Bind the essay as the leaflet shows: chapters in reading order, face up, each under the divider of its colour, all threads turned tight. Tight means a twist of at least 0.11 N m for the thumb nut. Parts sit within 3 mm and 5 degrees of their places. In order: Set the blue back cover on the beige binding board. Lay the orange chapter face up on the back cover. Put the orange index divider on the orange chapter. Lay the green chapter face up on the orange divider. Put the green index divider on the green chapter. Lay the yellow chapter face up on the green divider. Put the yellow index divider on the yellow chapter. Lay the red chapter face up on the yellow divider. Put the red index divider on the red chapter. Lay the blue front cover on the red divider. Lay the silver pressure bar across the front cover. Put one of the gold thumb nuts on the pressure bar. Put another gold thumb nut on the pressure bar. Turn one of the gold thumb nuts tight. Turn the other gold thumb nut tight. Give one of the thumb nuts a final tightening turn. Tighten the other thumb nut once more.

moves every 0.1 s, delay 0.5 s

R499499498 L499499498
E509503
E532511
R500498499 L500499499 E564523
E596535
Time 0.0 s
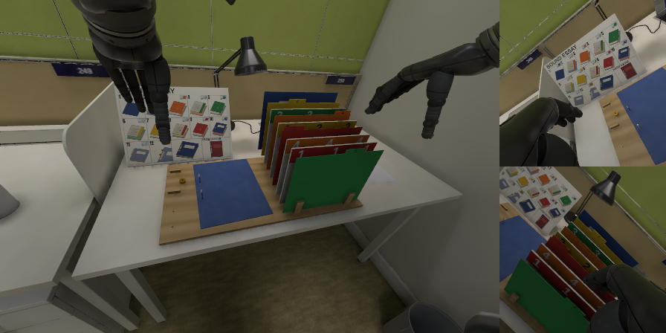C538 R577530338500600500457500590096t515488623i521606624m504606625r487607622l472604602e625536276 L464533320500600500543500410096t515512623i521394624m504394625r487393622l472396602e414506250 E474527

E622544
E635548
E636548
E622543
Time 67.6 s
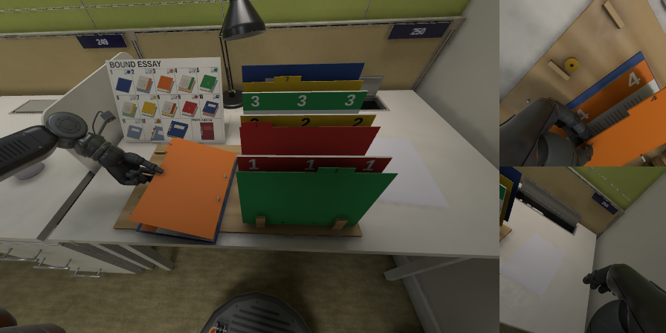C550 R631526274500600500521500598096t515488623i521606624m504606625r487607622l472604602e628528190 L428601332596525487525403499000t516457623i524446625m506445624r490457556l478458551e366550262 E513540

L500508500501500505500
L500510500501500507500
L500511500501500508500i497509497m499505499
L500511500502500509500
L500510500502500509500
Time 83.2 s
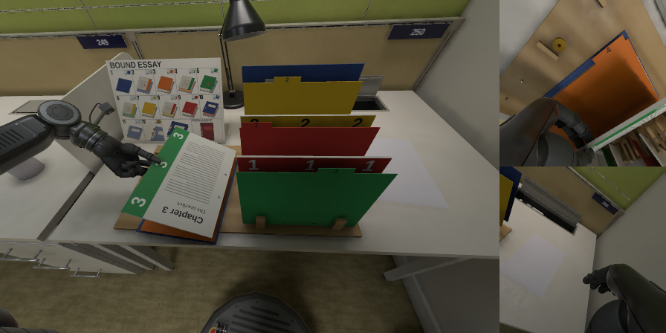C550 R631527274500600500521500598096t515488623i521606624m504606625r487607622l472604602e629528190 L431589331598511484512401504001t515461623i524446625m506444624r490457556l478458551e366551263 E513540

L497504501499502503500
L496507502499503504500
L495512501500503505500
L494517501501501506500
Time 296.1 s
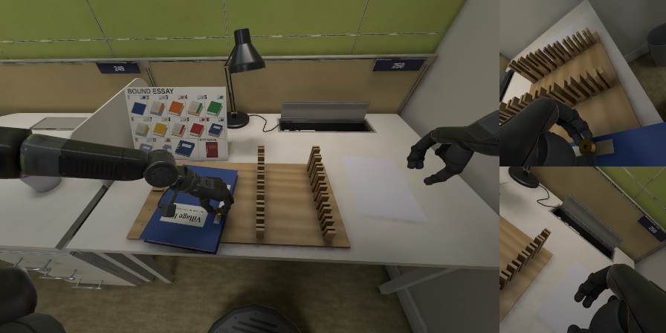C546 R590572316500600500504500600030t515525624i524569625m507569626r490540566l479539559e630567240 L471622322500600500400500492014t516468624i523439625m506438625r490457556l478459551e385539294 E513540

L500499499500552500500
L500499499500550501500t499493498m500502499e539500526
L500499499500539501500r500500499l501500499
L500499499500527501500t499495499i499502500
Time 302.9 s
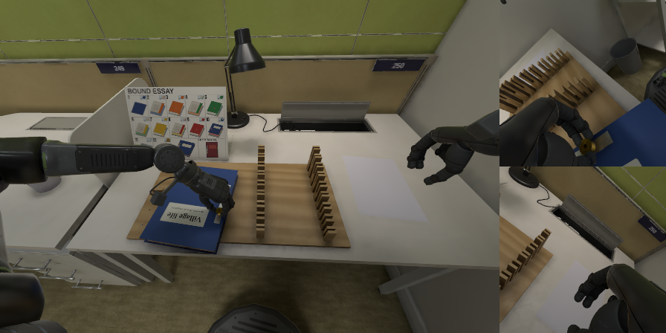C546 R590572316500600500504500600030t515525624i524569625m507569626r490540566l479539559e630567240 L471622322500600501406499533013t516467624i524439625m506439624r490457556l478458551e389547299 E513540

L500499499500520501500t499497499i500501500m500501499
Lt500500499i500499500m500499500
L499499499500494501500t500501500
L499499498500482501500t500501500i500498500m500498500e487498493
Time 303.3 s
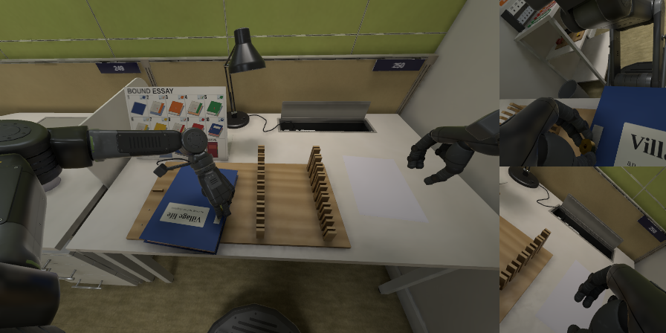C546 R590572315500600500504500600030t515525624i524569625m507569626r490540566l479539559e630567240 L471622322501600500453500588014t515468624i524439625m506439624r490457556l478458551e403548309 E513540

L499499498500470500500t500502500i500498500m500497500
L498499499500458500500t500503500i500497500m500496500
L498500499500451500500e464497475
L498499499501449500500
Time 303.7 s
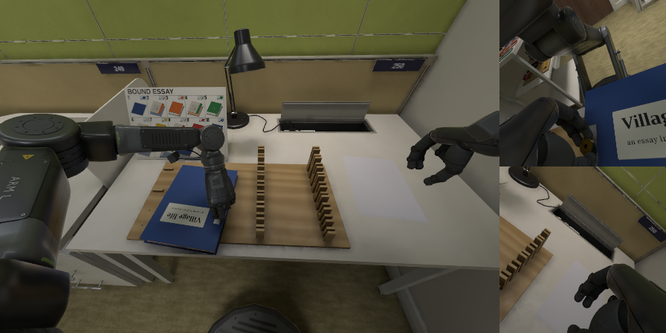C546 R590572315500600500504500600030t515525624i524569625m507569626r490540566l479539559e630567240 L471622322500600500472500596016t515469624i524437625m506438624r490457556l478458551e406549311 E513540

L499499499501452500500t500501500i500499500m500499500r500502503l501502502
L500499499500456499500t500501500i500499500m500499501r500501503l500501503e478492478
L500499499500459499500i500499500m500499501r500502506l501502505
L500498500501464500500t500501500i500499500r500501504l500501503
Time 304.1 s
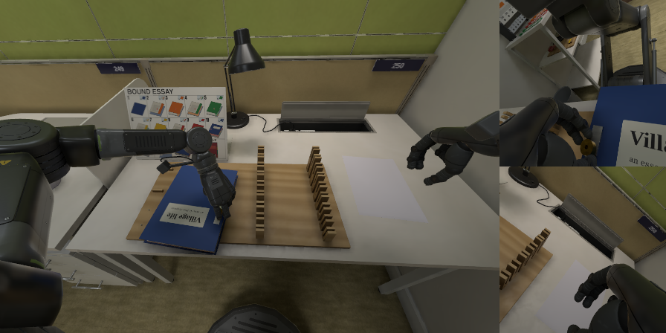C546 R590572315500600500504500600030t515525624i524569625m507569626r490540566l479539559e630567240 L471622322500600500431500572022t515472624i524435625m506435624r490457556l478458551e394548303 E513540

L500499499500469500500m501499500
L500499498500471500500r500500502l500500502e492503491
L500499498500471500500r500500502
L500499499500470500500r500500502
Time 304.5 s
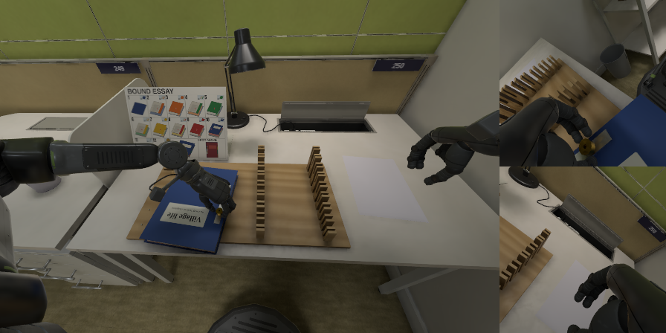C546 R590572316500600500504500600030t515525624i524569625m507569626r490540566l479539559e630567240 L471622323499600500400499505025t515473624i524433625m506433625r490458560l478460554e384544294 E513540

L500499500500469500500r500500502l500500502
L500499500501467500500r500500502
L500499500501461500500
L500499501501456500500r500501501l501500501
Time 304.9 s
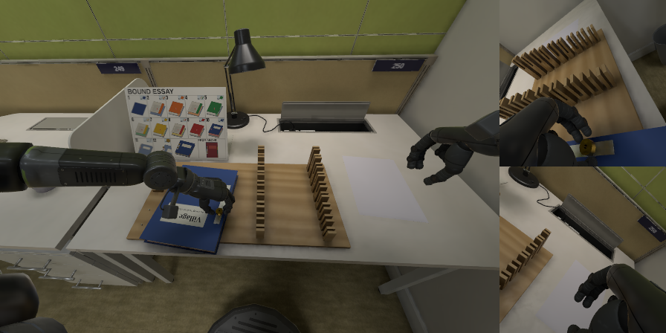C546 R590572316500600500504500600030t515525624i524569625m507569626r490540566l479539559e630567240 L471622322499600500406499466026t515474624i524433625m507432625r490459563l478461557e381544290 E513540

L500499501501453500500
L501499500500451500500e538509535
L501499500500449500500
L500499500500448501500e550512535
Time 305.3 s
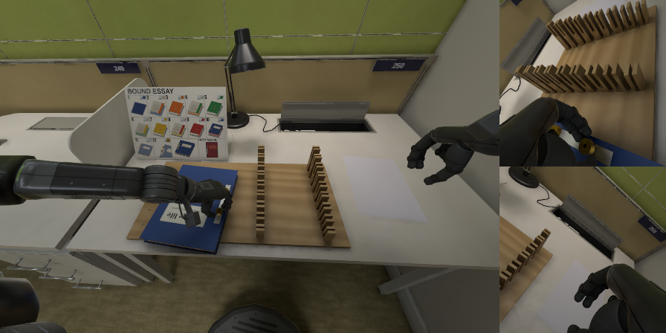C546 R590572316500600500504500600030t515525624i524569625m507569626r490540566l479539559e630567240 L471622322499600500432499427026t515474624i524433625m507432625r490459565l478461559e381550292 E513540

L499500499500448501500e550510530
L500500499500449501500t500498500i500502500m500503500e550495526
L500499499499449501500t500499500i499500500m500501500e549480521
L499499499499451502500t501494499i499503500m499503499r500499498l500500498e544470516
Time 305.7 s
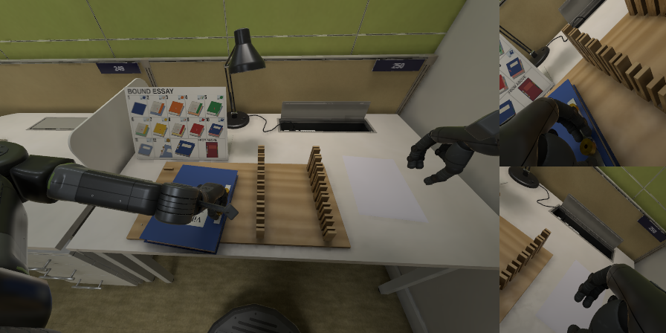C546 R590572316500600500504500600030t515525624i524569625m507569626r490540566l479539559e630567240 L471622323501600500505500400026t515474624i524433625m507432625r490460566l479461560e395555305 E513540

L499499499499459502500t500497500i500504500m500504500r500499500l500501500e534471510
L499499499499471501500m500504500e522478505
L499498499500485500500t500502500i500499500m500499500r500500501l500500501
L498498499500495500500t500495499i499502499m500502499r500500499l500499499
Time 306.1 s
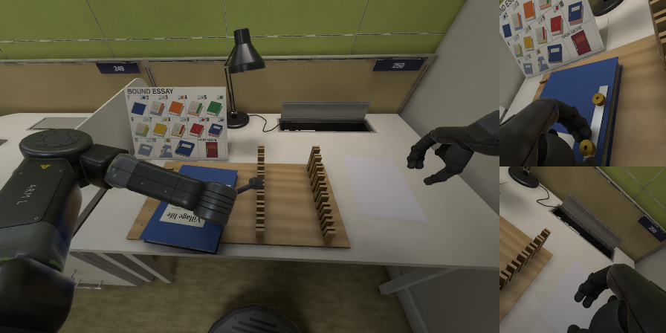C546 R590572316500600500504500600030t515525624i524569625m507569626r490540566l479539559e630567240 L471622323501600500572499430024t515473624i524434625m507434625r490460566l479461560e415553315 E513540

Lt501488497i499505499m500505498r500500497l501500497
Lt501484496i499508498m500507498l501500497
L499500500500502500500r500500497
L499500500500512500500t502485495i499507498m499505498r500500497l501500497
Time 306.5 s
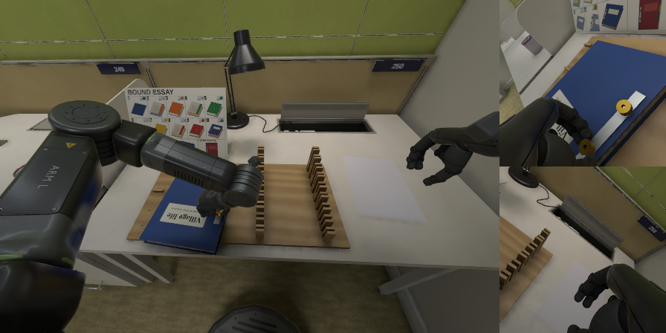C546 R590573316500600500504500600030t515525624i524569625m507569626r490540566l479539559e629567240 L471622323500600501594500467018t515470624i524437625m506437625r490459566l479461560e425545318 E513540

L499499500500524500500m499506498e494491498
L498500500500536500500r500500497l500500498
L498500500500545500500t501486496m500505498r500500497l500500498e480488492
L499499500500549500500l500499498
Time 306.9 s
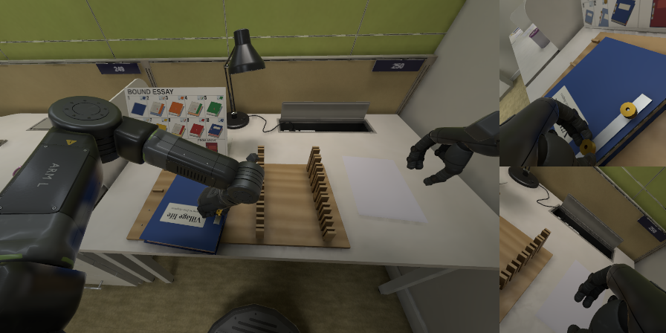C546 R590572316500600500504500600030t515525624i524569625m507569626r490540566l479539559e629567240 L471622322500600500594500467014t515468624i523438625m507439624r490459563l479461557e425545318 E513540

L499499500500551500500m500504499r500499498l500499498
L499500499499552499500e447507476
L499500499500551499500t500488496i499506498m500503499r499499498l500499499e438519468
L499500500500551499500t499489497r499499499e439517462
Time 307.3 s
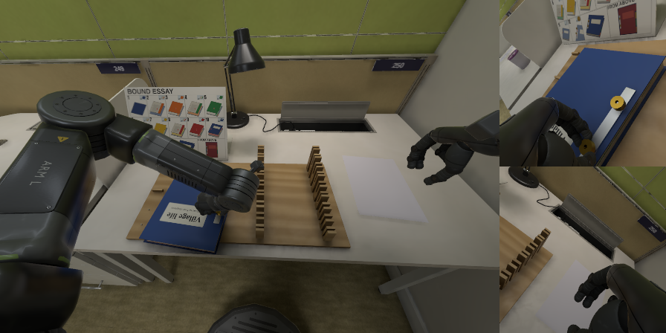C546 R590572316500600500504500600030t515525624i524569625m507569626r490540566l479539559e629567240 L471622322500600500574500433013t516468623i523439625m505440624r490460560l479461554e419540316 E513540

L499499500500551500500t499490497i499505499m501503499l500499499
L499499500501549499500m501502499r500499499l500499499
L499500499500547499500t499491497r500499499e476488475
L500500499500538499500r500499499
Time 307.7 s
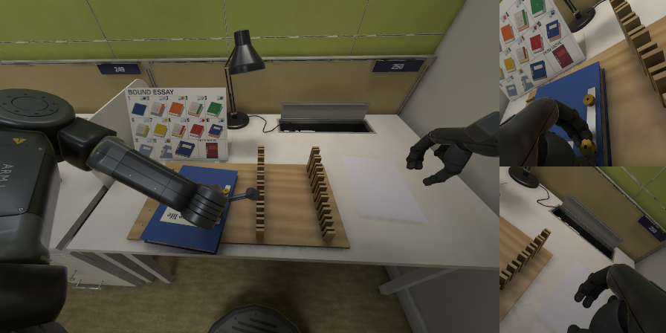C546 R590572316500600500504500600030t515525624i524569625m507569626r490540566l479539559e630567240 L471622322500600499499499400013t516467624i523439625m505440624r490459557l479460552e399542307 E513540

L500500500500528499500t499492498
L500500500499522499500
L500499500499521500500
L499499500500521500500e509484504
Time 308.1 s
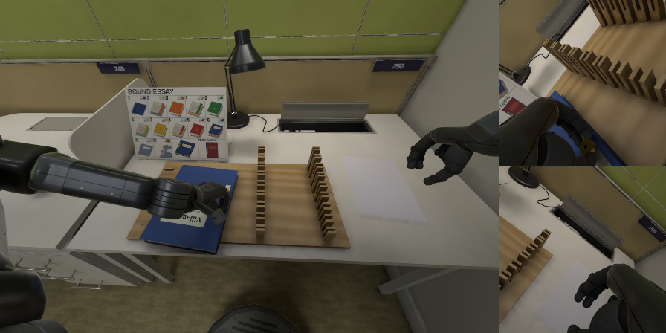C546 R590572316500600500504500600030t515525624i524569625m507569626r490540566l479539559e630567240 L471622322499600500439499421014t516467624i523438625m506439624r490458556l478458551e384541294 E513540

L499500500500521500500t500493498i500503499m500502500e502500502
L500500500500521500500t500495499m500501500e496515501
L500499500500521500500t500494499
Re500501500 L500500499500521500500t499493498e494525500
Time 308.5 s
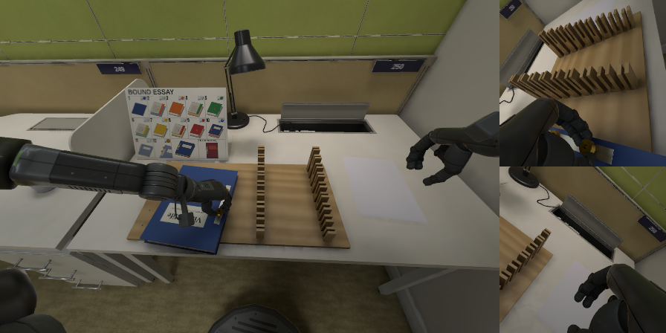C546 R590573316500600500504500600030t515525624i524569625m507569626r490540566l479539559e630567240 L471623322500600500410500456014t515468624i523439625m506439624r490457556l478458551e386533294 E513540

L500500500501524500500t499492498i499504499m500502499e495528501
L499500500500534500500t499493498
L499500499500545500500t499494498i499503499
L500500499500551500500
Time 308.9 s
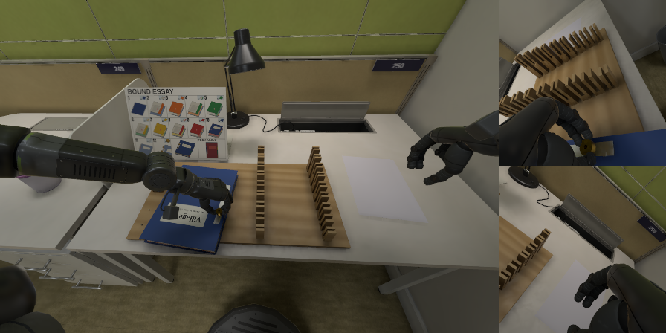C546 R590572316500600500504500600030t515525624i524569625m507569626r490540566l479539559e630567240 L471623323499600500402499481014t515468624i524439625m506439625r490457556l478458551e385536294 E513540

L500500499500552500500
L500499499500551500500t500493498i499504498e537505528
L500499499500548500500t500491497i499505498m500503499
L500499499500539501500t500490497
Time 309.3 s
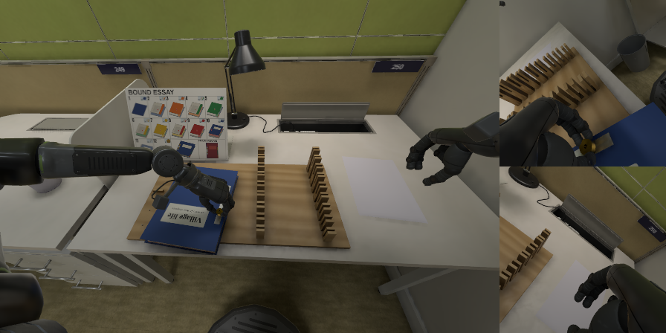C546 R590573316500600500504500600030t515525624i524569625m507569626r490540566l479539559e630567240 L471623323499600500406499533014t515468624i524438625m506438625r490457556l478458551e388546298 E513540

L500499499500527501500t500492498i499504499e523498513
L500499499500513501500t500498500i500501500m500501500
L499499499500501501500t500501500i500499500m500499500
L499499499501488501500t499501500i500498500m500498500
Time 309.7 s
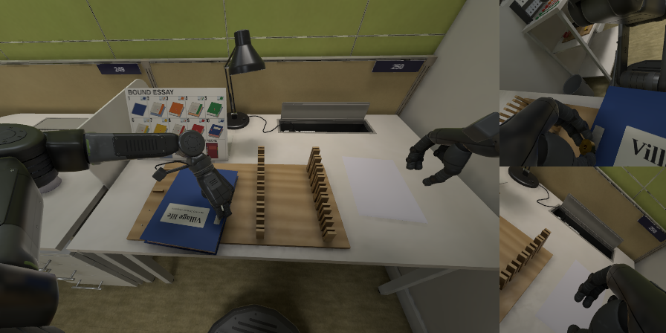C546 R590573316500600500504500600030t515525624i524569625m507569626r490540566l479539559e630567240 L471622322501600500446500584014t515468624i523439625m506439624r490457556l478458551e401549308 E513540

L499500499501476500500t499502500i500498500m500497500
L499500499501463500500t500502500i500497500m500497500e472499483
L499500499500454500500i500498500m500497500
L499498500500450500500e465495474
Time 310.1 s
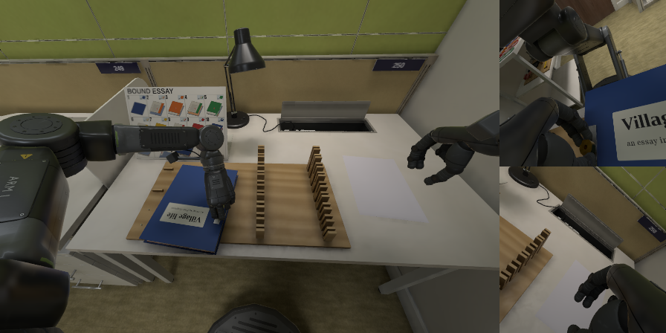C546 R590572315500600500504500600030t515525624i524569625m507569626r490540566l479539559e630567240 L471622322500600499474501597016t515469624i524438625m506439624r490457556l478458551e406548311 E513540

L499499500500450500500t500501500i500499500m500498500r500501504l500501503
L500498499501453499500t500502500i500498501m500498501
L500499499501457499500r500502507l501502506e480490479
L500499499501462500500l500501503
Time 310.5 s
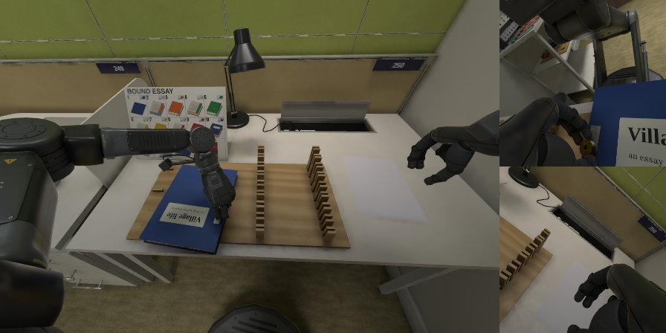C546 R590572316500600500504500600030t515525624i524569625m507569626r490540566l479539559e630567240 L471623322499600500431500573022t515472624i523435625m506435624r490457556l478458551e396549305 E513540

L500499499500467500500i500499500m500499500r500500503
L500499498500470499500r500500502l500500502e490498489
L500499499500471499500r500500502e492508491
L500499499500471500500r500500502
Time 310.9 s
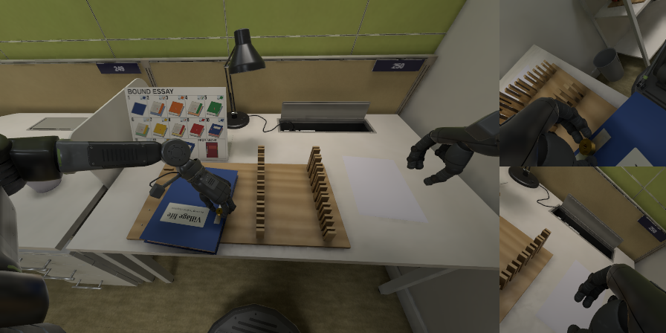C546 R590572316500600500504500600030t515525624i524569625m507569626r490540566l479539559e630567240 L471623322499600500401499512025t515473624i523433626m506433625r490459560l478460554e385546295 E513540

L500499499500470500500r500500502l501500501
L500498500501469500500l501500501
L500499500500465500500
L500499501500460500500l500501501
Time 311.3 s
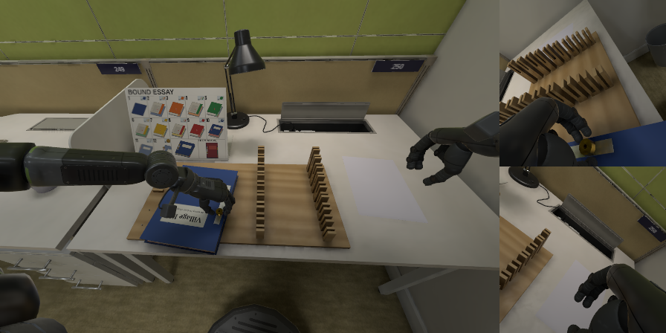C546 R590573316500600500504500600030t515525624i524569625m507569626r490540566l479539559e630567240 L471623322500600500406500466027t515474624i523432626m506432625r490459564l478460558e381544290 E513540

L500499501501455500500
L501499500501451500500e532510533
L501499500500450500500
L500499500500449501500e549510537
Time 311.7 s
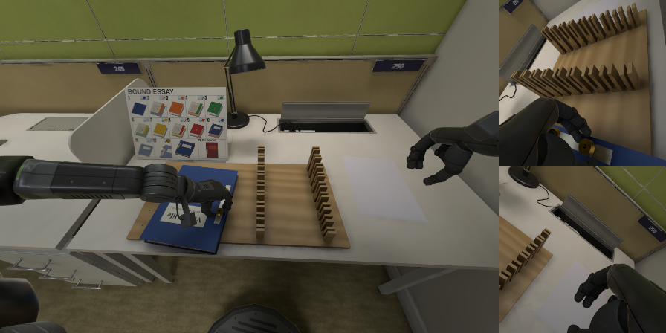C546 R590572316500600500504500600030t515525624i524569625m507569626r490540566l479539559e630567240 L471623322499600500426499433027t515474624i523432626m506432625r490459566l479460559e381549291 E513540

L500500499500448501500
L500500499500449501500e550506528
L499500499499449501500t500499500i500501500m500501500e549488524
L499499499499449502500t501496499i500503499m500502499r500500499e547473520
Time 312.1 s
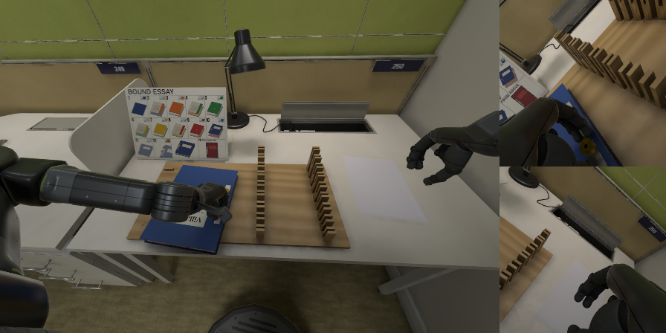C546 R590572316500600500504500600030t515525624i524569625m507569626r490540566l479539559e630567240 L471622323501600500493500400027t515474624i523432626m506432625r490459566l479461559e392554302 E513540

L499498499499454502500t500499500i500502500m500501500e540468514
L499498499499464501500t500497500i500505500m500504500e529473508
L499499500499476500500t500498501e518482503
Lt500497500m500504500
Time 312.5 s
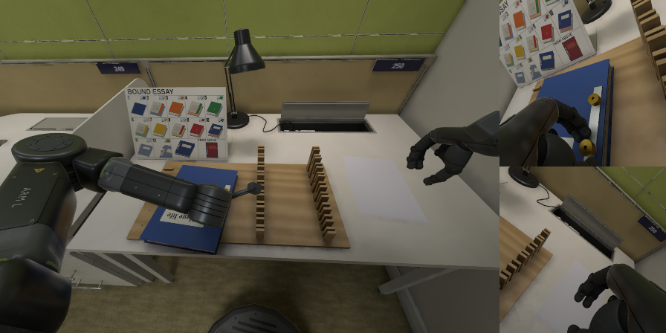C546 R590572316500600500504500600030t515525624i524569625m507569626r490540566l479539559e630567240 L471622322501600500564499423026t515474624i523432626m506432625r490459566l479461559e412555314 E513540

Lt500499500m500501500
L499500498500500501500t501493498i500503499m500502499r500500499l500499499
L499499499t501487496i499506498m500505498r500500497l501500497
L499499499500500500500t501485495i499507497m500506497l501499497
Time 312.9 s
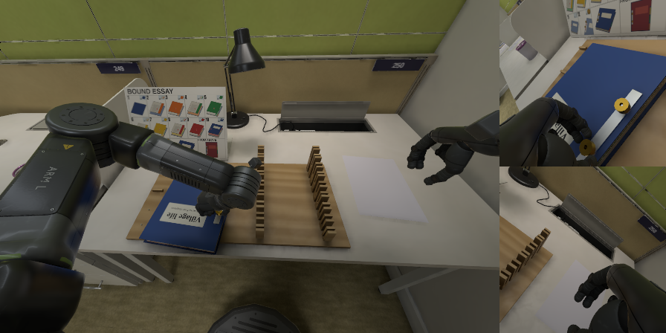C546 R590572315500600500504500600030t515525624i524569625m507569626r490540566l479539559e629567240 L471622322500600500593500463020t515471624i524436625m506435625r490460566l479461559e424545318 E513540

L498499500500505499500i499508498m500506498r500500497
L498499500500516500500t501486496i499508498r500500497l501499498
L498499499500529500500l500500498
L499499500500541500500r500500497l500500498e483487495
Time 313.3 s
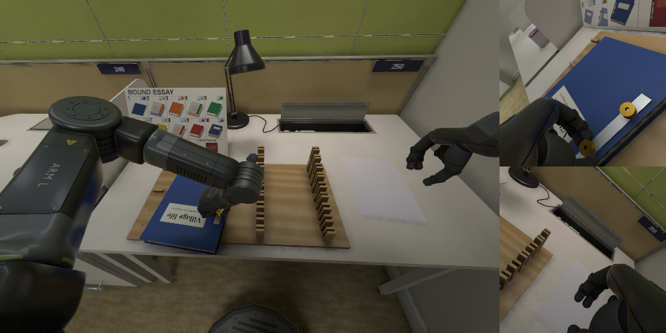C546 R590573316500600500504500600030t515525624i524569625m507569626r490540566l479539559e630567240 L471623323499600500595501468016t515469624i524438625m506438625r490459565l478461559e426545318 E513540

L499499500500548500500t501487497m500503499l500500498
L499499499500550500500t501489497i499506498r500499497l500499498e468488487
L499499499500550499500t501490497i499505498m500502499l500499498e455497481
L499499499500551499500t500491498i499504499m500501500l500499498e444511473
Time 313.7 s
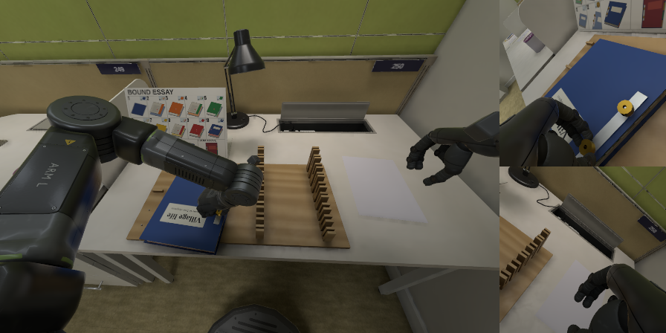C546 R590573316500600500504500600030t515525624i524569625m507569626r490540566l479539559e629567240 L471623323500600500585500447014t515468624i524439625m506440624r490460561l479460555e423544318 E513540

L499499499500551500500t500493498r500499498e437522465
L499499499500550500500l500499499
L499500500500550499500t500494498r499499499
L499500500500549499500t500495498m500501499r499499500e470490470
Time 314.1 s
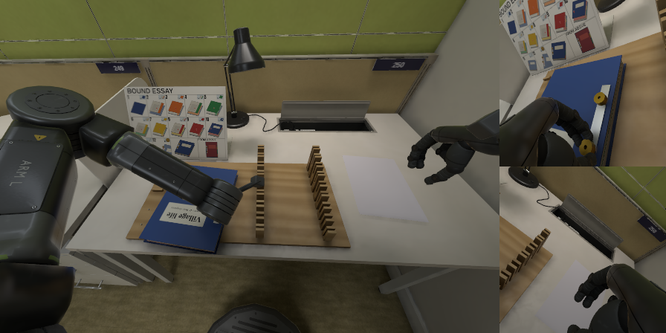C546 R590572316500600500504500600030t515525624i524569625m507569626r490540566l479539559e629567240 L471622322499600500537500407014t515469624i524439625m506440624r490459558l479460553e409539312 E513540

L499499499500544499500t500495499i499504499
L500499499499533499500i499505498
L500499500499525499500t500492498i499506498m500503499
L500499500499522499500
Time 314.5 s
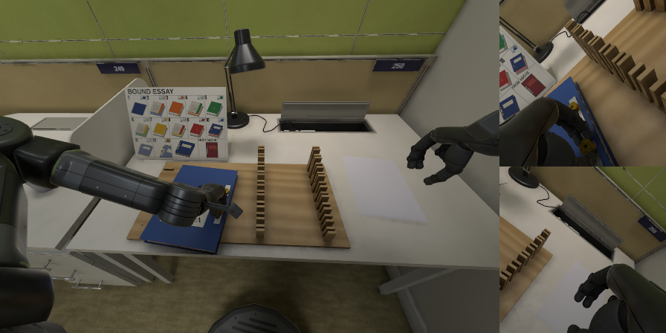C546 R590572316500600500504500600030t515525624i524569625m507569626r490540566l479539559e630567240 L471622322498600500464499407015t516468624i524438626m506439625r490458556l478458551e388544298 E513540

L499499500500521499500t500490497i499506498m500504499e510481504
L499499500500520500500e505490503
L499499500501520500500t500491498e502501502
L500499500501520500500e497513501
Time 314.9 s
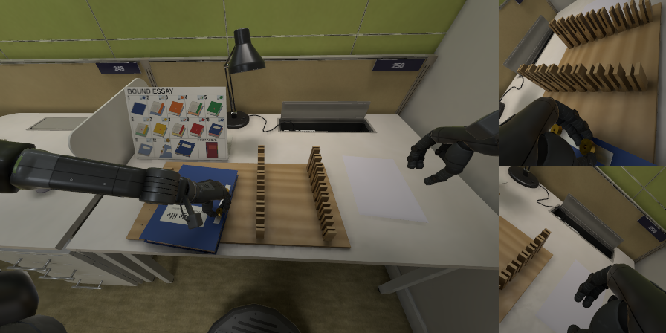C546 R590572316500600500504500600030t515525624i524569625m507569626r490540566l479539559e630567240 L471622322499600500416499445015t515469624i524439625m506439624r490457556l478458551e384537292 E513540

L500499500500521500500e492524500
Re500499500 L499499500500521500500t499492498m500502499e494527500
L499499499500526500500t499493498i499505499e498529503
L499499499500538500500t499494498i499504499e507529511
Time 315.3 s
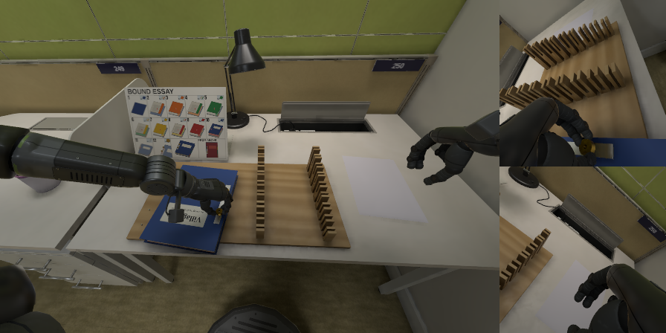C546 R590573316500600500504500600030t515525624i524569625m507569626r490540566l479539559e630567240 L471623323499600500405499469014t516468624i524439625m506439625r490457556l478458551e387533294 E513540

L499500500500547500500i499505499
L500500500500552500500t499496499l500500501
L500499499500552500500t499495499r500500501e534505528
L500499499500551500500
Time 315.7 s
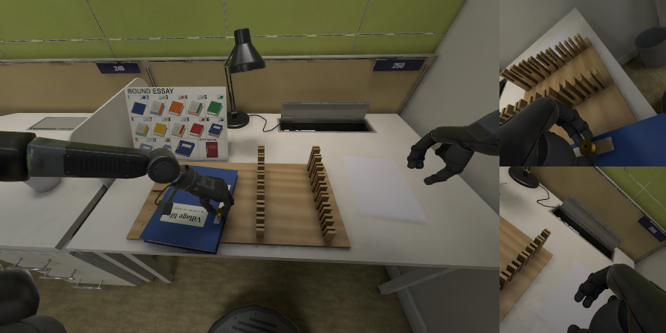C546 R590572316500600500504500600030t515525624i524569625m507569626r490540566l479539559e630567240 L471623323499600500400499506014t516468624i524439625m506439625r490457556l478458551e385543295 E513540

L500499499500546500500e536500523
L500499500500536500500i500504499m500501500
L499499500500522501500t500497499i500502499
L499500499t500499500i499500500m500500499
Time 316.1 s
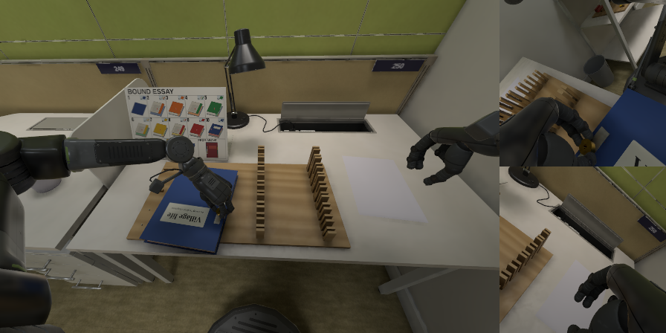C546 R590572316500600500504500600030t515525624i524569625m507569626r490540566l479539559e630567240 L471622322500600500429500570015t515469624i524439625m506439624r490457557l478458552e395549304 E513540

L499500499501497501500t500501500i499499500m500499500
L499500499501485500500t500502500i500498500m500498500
L499499499500472500500t500502500i500498500m500497500e480498489
L499499499500460500500t500503500i500497500m500497500
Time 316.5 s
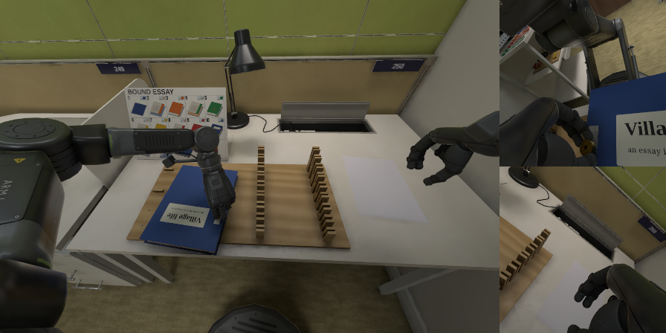C546 R590573316500600500504500600030t515525624i524569625m507569626r490540566l479539559e630567240 L471623322500600499474501596015t515469624i524439625m506439625r490457557l478458552e406550311 E513540

L499499500501452500500t500503500i500496500m500497500
L499499500501450500500i500496500r500500502l500500501e465496473
L499499499500450499500m500498501r500502504l501502504
L500498499500455499500m500498501r500500504e475492476
